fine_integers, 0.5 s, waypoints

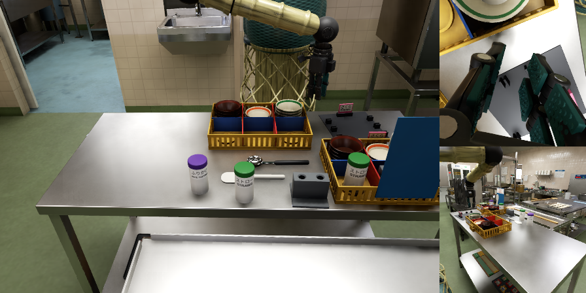R 548 179 147, 0 0 -100, -88 48 0, 28. Base. Camera 1756 103 697, -80 -21 -56, -22 97 -4
54813,17902,14711,16058,-26986,4,2796,0,0,0

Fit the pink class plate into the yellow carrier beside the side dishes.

47878,27138,14479,23079,-21238,-80,2796,0,0,2
